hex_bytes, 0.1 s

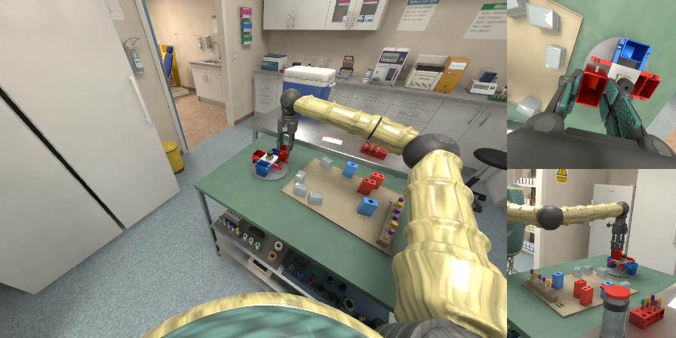R 158 461 727, 1 100 0, -81 1 58, 39. Base. Head -12 40. Camera 640, 0 64 77, 100 0 0

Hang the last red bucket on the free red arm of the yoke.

80B81581780A80C7EFBA0800800800800800
